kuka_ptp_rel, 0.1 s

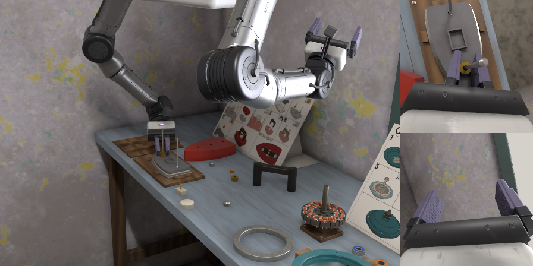R joints -51 16 4 133 9 46 15, 229 -274 514, 76 17 62, 30 -95 -12, 94. L joints -18 33 -26 73 78 -73 44, 103 277 56, -43 -63 -65, -83 56 0, 21. Torso joints 653. Base. Camera -881 -968 696, 64 69 -34, 74 -68 1

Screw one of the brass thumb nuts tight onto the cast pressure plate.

L: PTP_REL {A1 2.03, A2 0.15, A3 -2.81, A4 -0.06, A5 -2.67, A6 -2.30, A7 -1.76}
L: GRIP(11.4)
